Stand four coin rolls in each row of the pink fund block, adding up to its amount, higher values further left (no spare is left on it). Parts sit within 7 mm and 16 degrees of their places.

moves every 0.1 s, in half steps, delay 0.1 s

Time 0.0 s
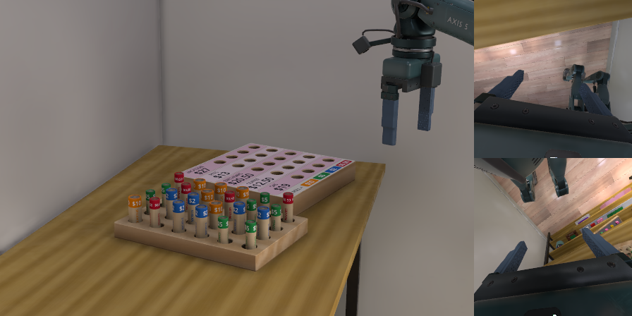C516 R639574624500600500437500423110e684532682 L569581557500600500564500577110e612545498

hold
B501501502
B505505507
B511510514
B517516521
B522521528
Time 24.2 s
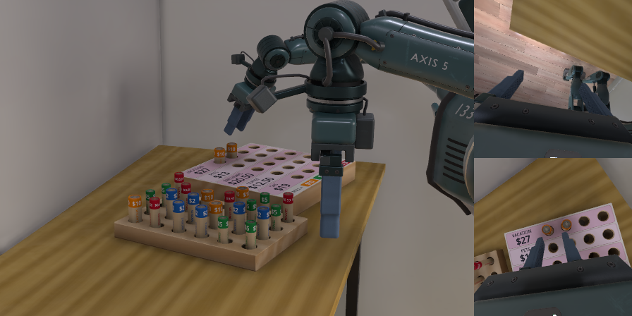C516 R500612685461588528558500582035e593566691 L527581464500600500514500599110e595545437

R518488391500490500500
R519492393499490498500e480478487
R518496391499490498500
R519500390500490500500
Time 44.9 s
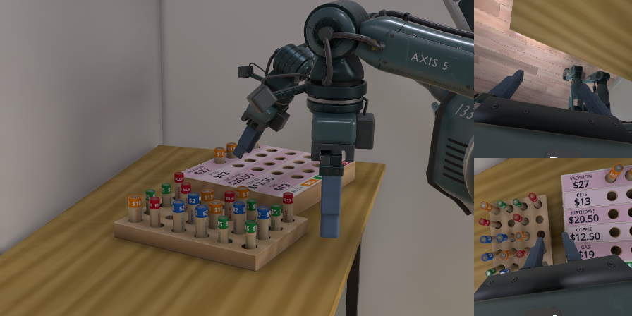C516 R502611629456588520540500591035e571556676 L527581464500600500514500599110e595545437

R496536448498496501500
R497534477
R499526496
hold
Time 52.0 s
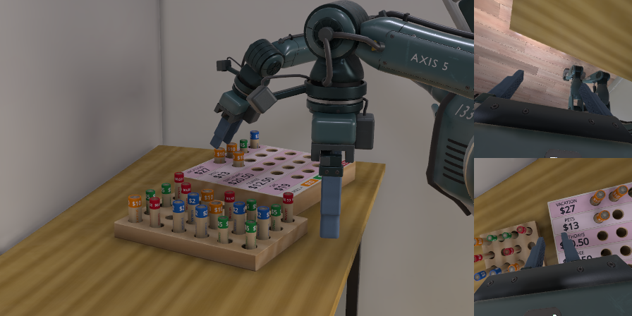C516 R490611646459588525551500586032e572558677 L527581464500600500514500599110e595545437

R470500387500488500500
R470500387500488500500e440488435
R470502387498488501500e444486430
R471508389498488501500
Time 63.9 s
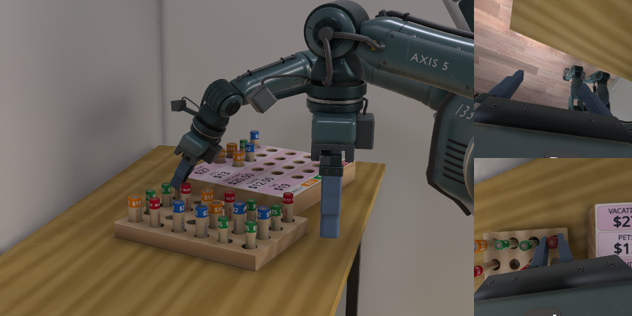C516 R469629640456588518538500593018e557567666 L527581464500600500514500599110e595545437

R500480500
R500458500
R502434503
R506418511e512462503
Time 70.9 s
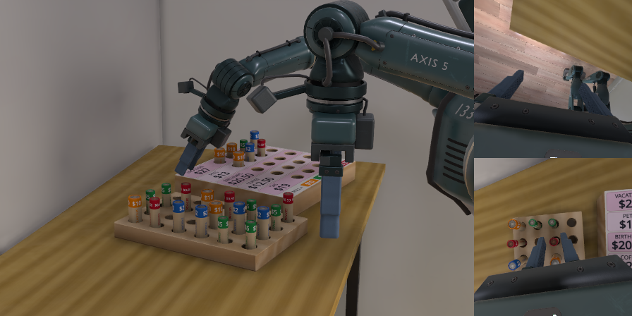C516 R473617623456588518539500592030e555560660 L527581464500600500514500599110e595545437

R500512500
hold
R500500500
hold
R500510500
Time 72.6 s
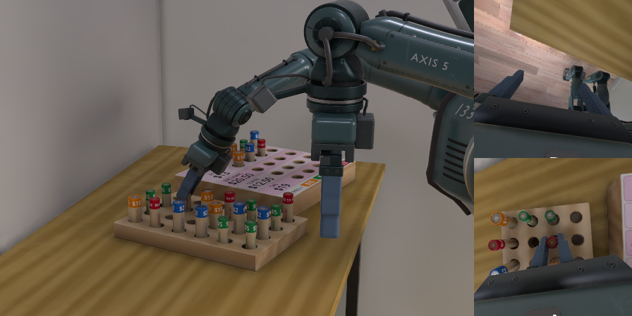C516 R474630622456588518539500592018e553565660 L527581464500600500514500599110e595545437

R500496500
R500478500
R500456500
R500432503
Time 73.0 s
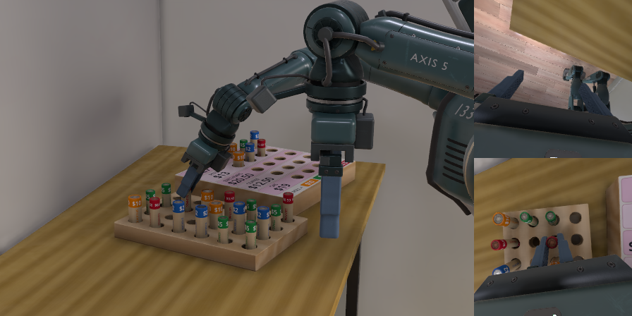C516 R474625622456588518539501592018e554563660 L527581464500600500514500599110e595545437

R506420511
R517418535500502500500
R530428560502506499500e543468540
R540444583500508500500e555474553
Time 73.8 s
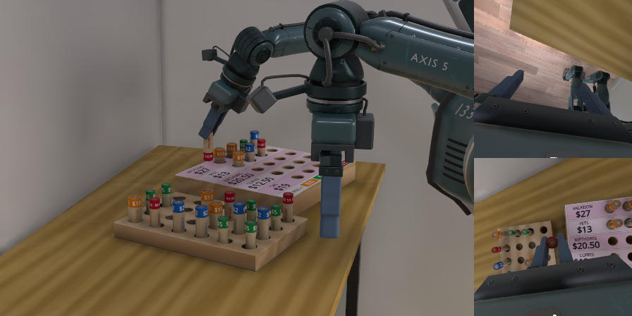C516 R487603649457588521545500589018e573557678 L527581464500600500514500599110e595545437

R549494601502508499500e570514550
R551498600500510500500e571514544
R549498598500510500500
R549500601500508500500
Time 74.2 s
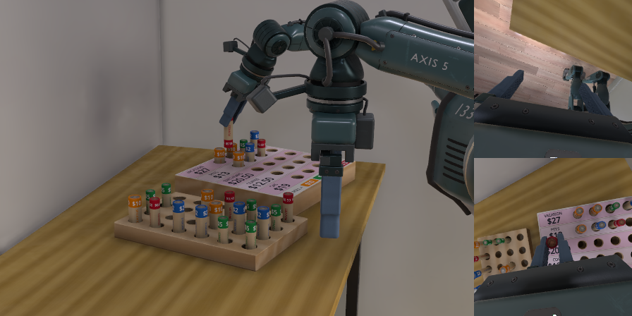C516 R496603667458588524550500586018e584559686 L527581464500600501514499599110e595545437

R549498601500508500500
R551498600502510499500
R551498600502510499500
R551500600500508500500
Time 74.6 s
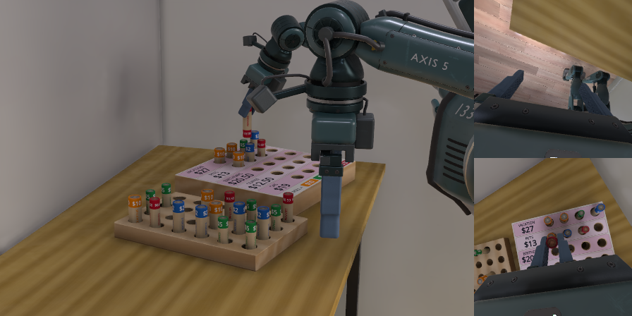C516 R507603689460588526555500583018e599566692 L527581464500600500514500599110e595545437

R549500601500508500500
R549506601502508499500
R547516595502508499500
R536534571500506500500
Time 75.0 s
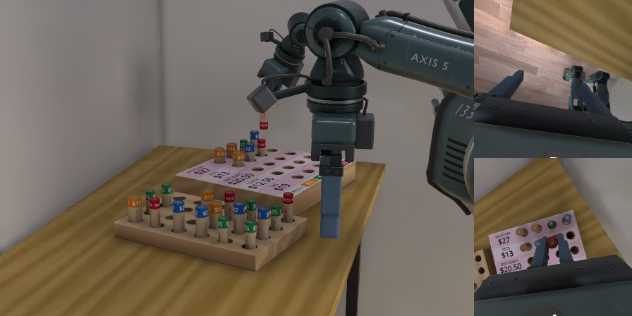C516 R518605712462588529560500580018e612574696 L527581464500600500514500599110e595545437

R524548545501504502500
R510546520
R504536505
R499518498
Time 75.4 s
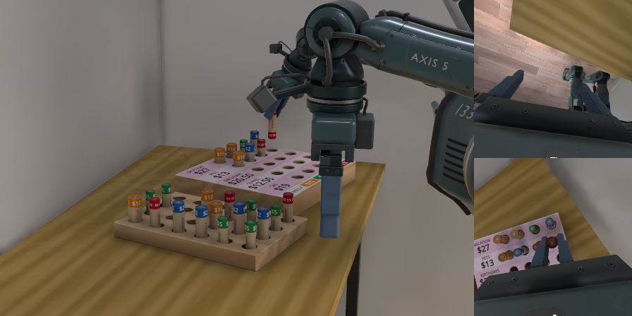C516 R521614718462588530562500579018e616577696 L527581464500600500514500599110e595545437

hold
R500500500
hold
R500502500
R502514499
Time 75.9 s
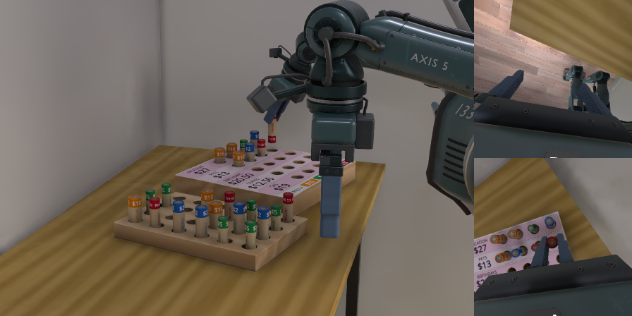C516 R521615718462588530562500579018e616577696 L527581464500600500514500599110e595545437

R502528499
R502534499
R500534500
R502540499
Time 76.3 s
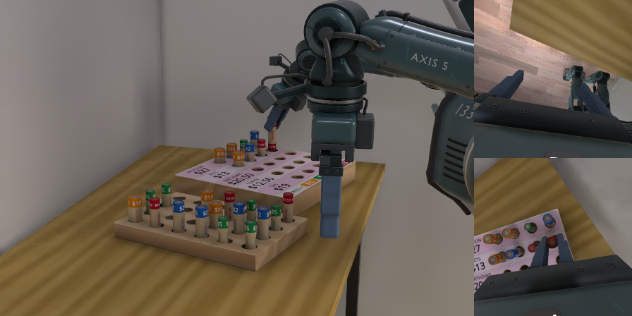C516 R521621718462588530562500579018e617578696 L527581464500600500514500599110e595545437

R502546499
R500540500
R499526498
R499512498
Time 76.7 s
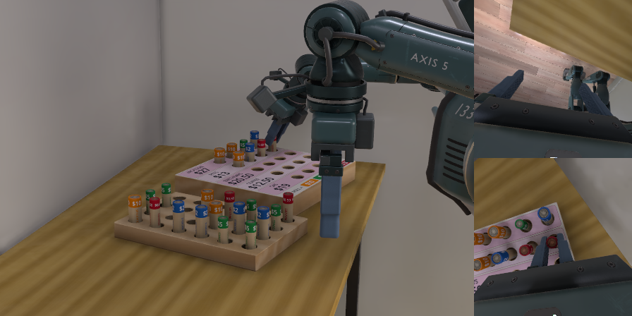C516 R522629718462588530562500578018e617579696 L527581464500600500514500599110e595545437

hold
hold
R500502500499500498512
hold
hold
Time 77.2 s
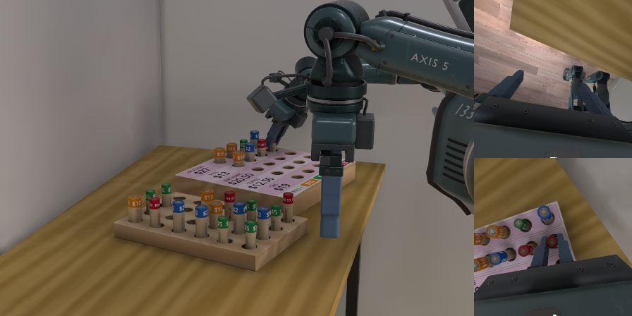C516 R521630718463588530562500578024e617579696 L527581464500600500514500599110e595545437

hold
R501496502
R500480500
R499460498
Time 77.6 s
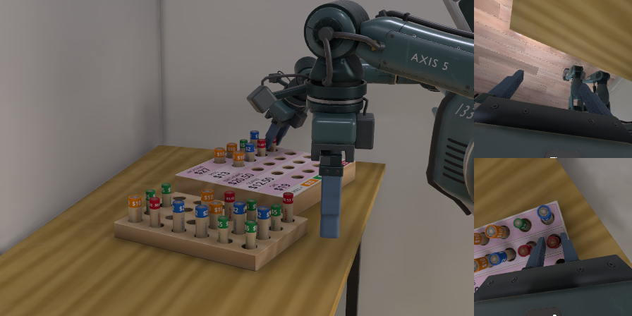C516 R521630718463588530562500579030e617579696 L527581464500600500514500599110e595545437

R496438491
R491426479
R481432452500496500500
R472448426500494500506
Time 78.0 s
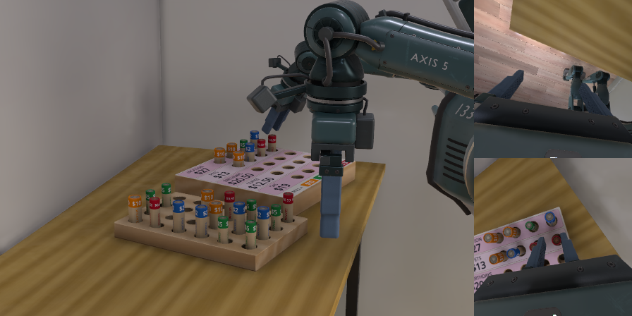C516 R520616715462588529562500579030e614577696 L527581464500600500514500599110e595545437

R465470408500492500500
R463488402500492500500
R464498399500492500500e454478492
R463500398500492500500e452470489
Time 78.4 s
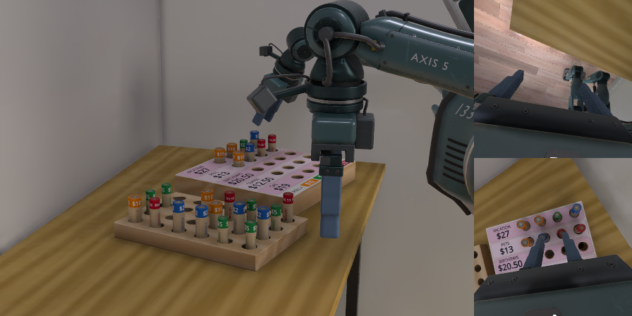C516 R514611698461588528558500582036e608574696 L527581464500600500514500599110e595545437

R463500398498492501500
R463500398498492501500
R464500399500492500500
R464500399500492500500
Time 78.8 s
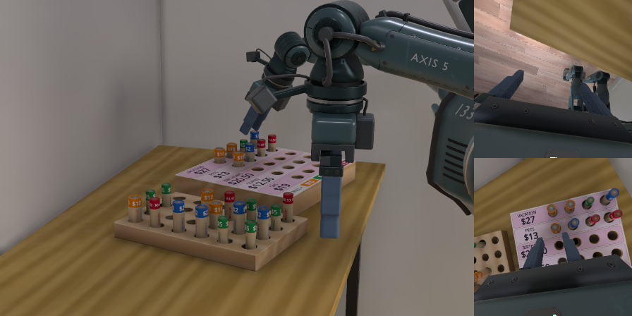C516 R505611674459588525553500585036e593567691 L527581464500600500514500599110e595545437

R464500399497492500500
R464500399497492500500e431474462
R464502399500492500500e433472458
R462500401500492500500
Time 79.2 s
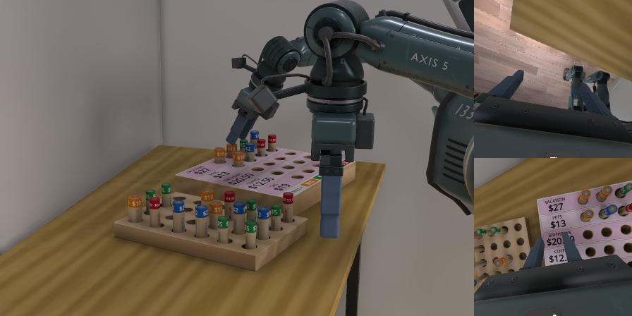C516 R498610653458588523548500588036e579562684 L527581464500600500514500599110e595545437

R463502398500492500500
R464502399498492501500
R465506398498490501500
R465512404500492500500e440496438
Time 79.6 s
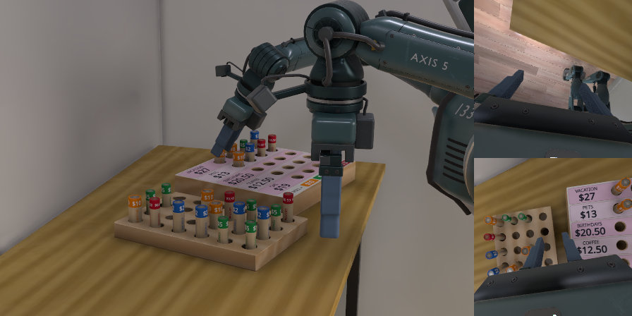C516 R490611632457588520543500590036e565560672 L527581464500600500514500599110e595545437

R471524419500494500500e451500445
R480534440498494501500e464506459
R490536470
R496530491
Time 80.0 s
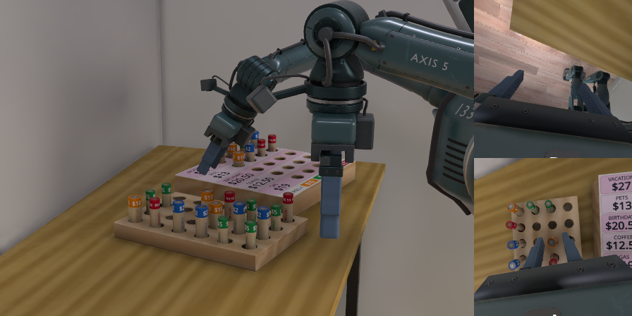C516 R485615617456588518539500592036e557561664 L527581464500600500514500599110e595545437

R500518500500500500500
hold
R500500500
hold
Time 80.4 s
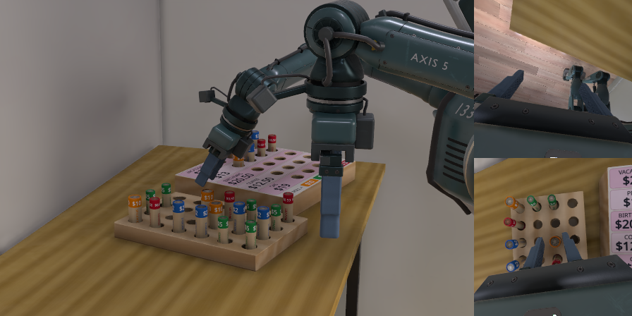C516 R484619616456588518538500592036e556562663 L527581464500600500514500599110e595545437

R500504500
R500518500
R503536500
R503548500
R501546502
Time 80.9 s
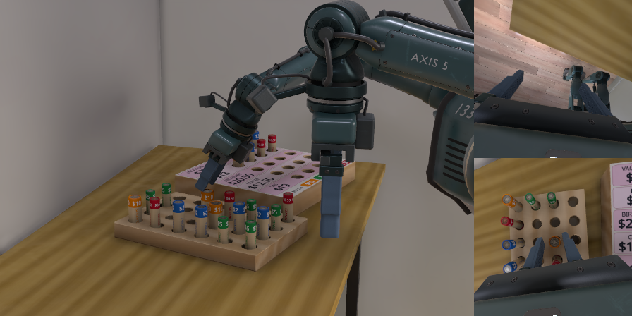C516 R485625616456588518538500592036e555565663 L527581464500600500514500599110e595545437

R500532500
R499516498
hold
hold
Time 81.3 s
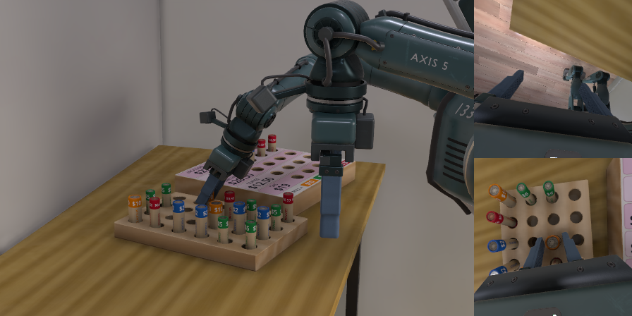C516 R484630616456588518538500592036e555568663 L527581464500600500514500599110e595545437

R500500500500500500464
hold
hold
hold
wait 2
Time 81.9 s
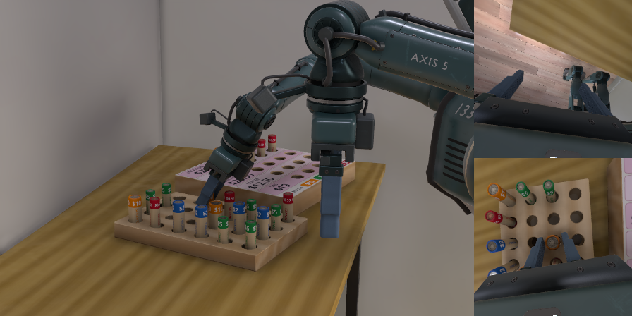C516 R484630616456588518538500592025e555568663 L527581464500600500514500599110e595545437

hold
hold
R500496500
R501478502
R501454502
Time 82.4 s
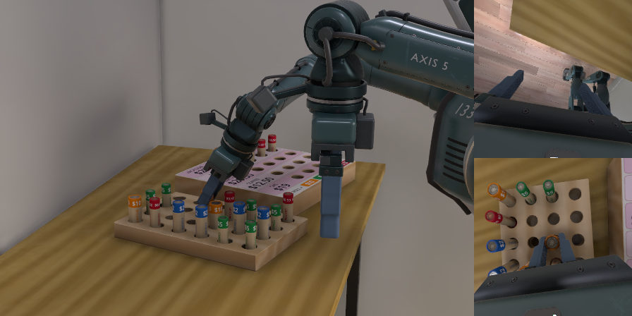C516 R485630616456588518538500592023e555567663 L527581464500600500514500599110e595545437

R502428506
R505416516500502500500e519458508
R518422547500506500500
R531434577500510500500
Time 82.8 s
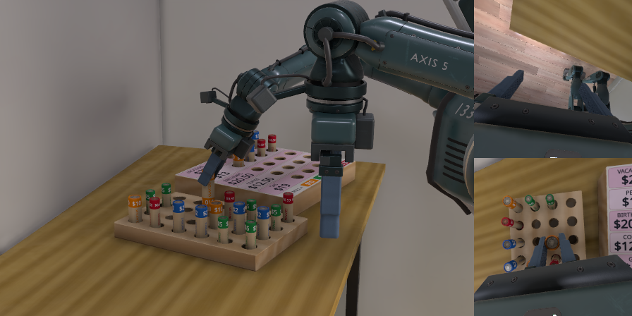C516 R485615618456588518539500592023e559560666 L527581464500600500514500599110e595545437

R541456597500514500500
R544472605500514500500
R545484609502514499500e573504560
R545490609503514500500
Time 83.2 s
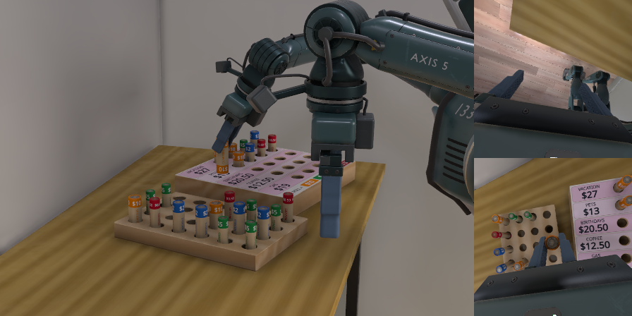C516 R494607639458588522547501588023e574560679 L527581464500600500514500599110e595545437

R547496608503514500500
R547498608500514500500
R545504609500514500500
R544510605500514500500
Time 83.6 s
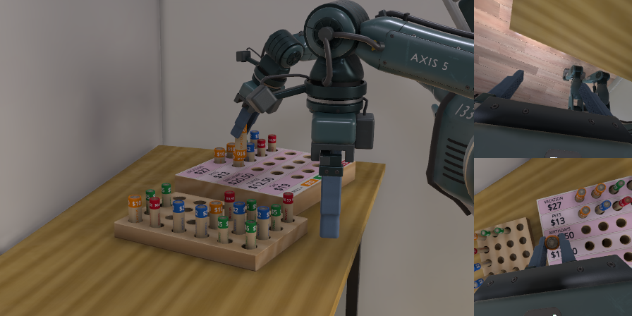C516 R504607662460588526556500583023e590565690 L527581464500600500514500599110e595545437

R538522587500512500500
R528532564500508500500e545520516
R514534535502504499500
R504530512
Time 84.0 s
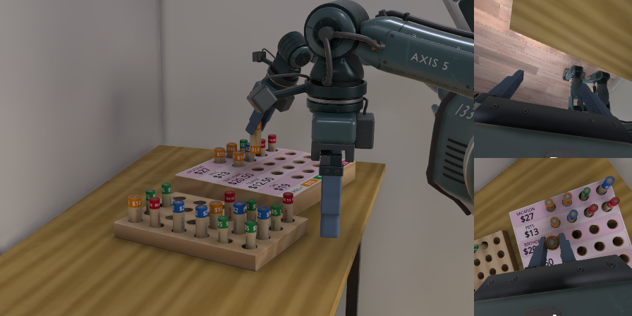C516 R511612678462588529562500579023e600570693 L527581464500600500514500599110e595545437

R501518502
R502506499
hold
hold
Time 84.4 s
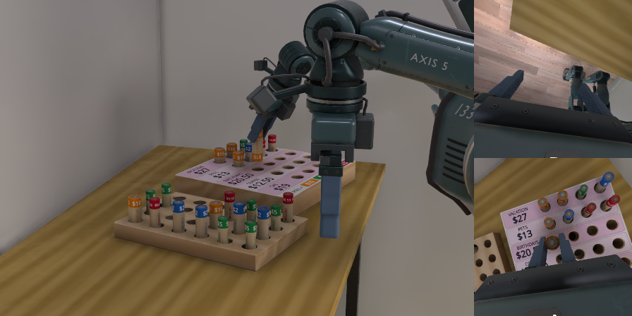C516 R511615679463588530562500578023e600571694 L527581464500600500514500599110e595545437

R500514497
R502528496
R502536496
R502534499
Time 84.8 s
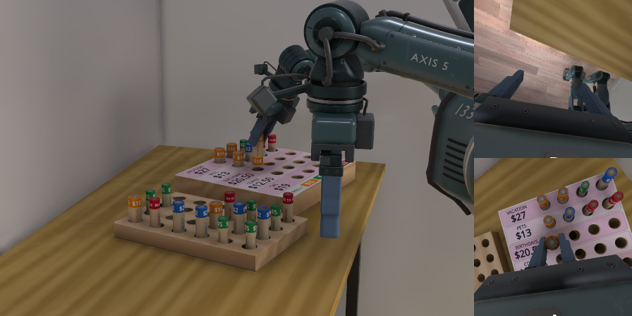C516 R512618678463588530562500578023e600571694 L527581464500600500514500599110e595545437

R500540500
R500546500
R502540499
R502526499
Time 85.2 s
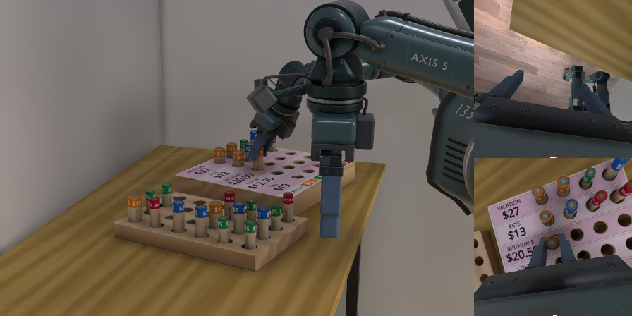C516 R511628678463588530562500578023e599574694 L527581464500600500514500599110e595545437

R500512500
hold
hold
R502500499500500500512
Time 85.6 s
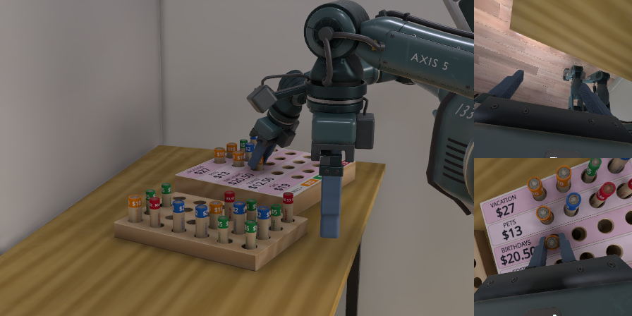C516 R511631678463588530562500578023e599574694 L527581464500600500514500599110e595545437

hold
R500500500
hold
R500498500
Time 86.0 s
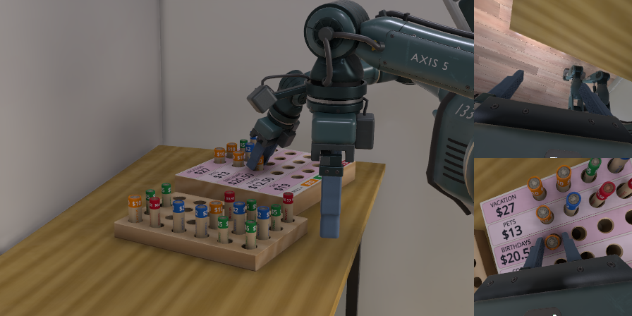C516 R512631678463588530562500578035e599575694 L527581464500600500514500599110e595545437

R500480500
R499456498
R491432492e495476496
R481422482500498500500e481470492
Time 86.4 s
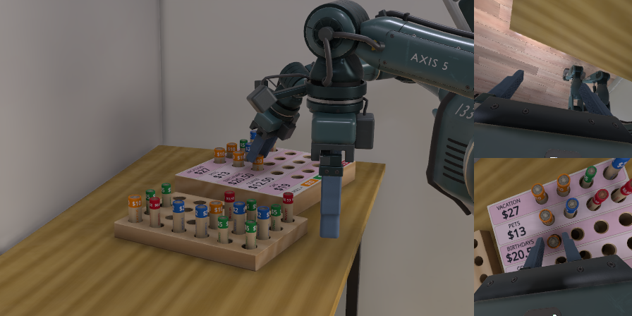C516 R511623678462588530562500578035e599572694 L527581464500600500514500599110e595545437

R459428459500494500500e453462481
R439448436500490500494
R425470421500488500500
R422490416500486500500
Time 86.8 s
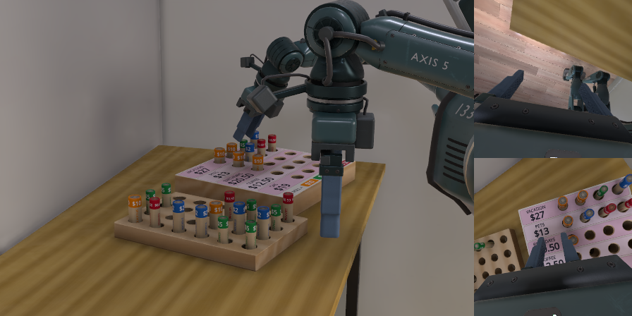C516 R500611666461588527557500582029e586565688 L527581464500600500514500599110e595545437

R420498415500486500500
R419500413500486500500
R419500413500486500500e420486435
R420502415500486500500e424492430
